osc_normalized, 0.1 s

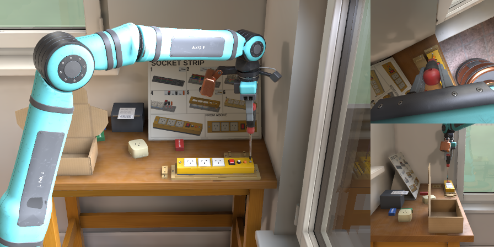R 780 -256 220, 6 -8 -99, -87 -49 -1, 31. Base. Camera -410 -989 918, 68 57 -47, 64 -77 0

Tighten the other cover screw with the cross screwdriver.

[0.000, -0.001, -0.020, -0.006, 0.003, 0.027, 0.61, 0.000, 0.000, 0.000]
